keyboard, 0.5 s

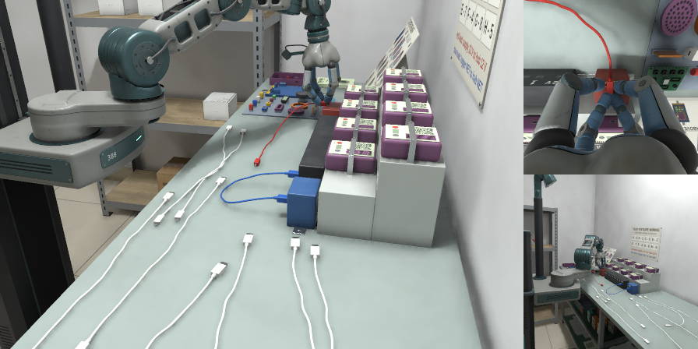R 181 376 1293, 16 99 -3, 85 -12 52, 18, tips 0 -26 158, 20 0 158, 0 10 157, -9 0 157. Base. Camera 1276, 0 44 90, 100 1 0

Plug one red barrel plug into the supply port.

> a4 f3 w1 k4 l16 x15 index 2 0 0
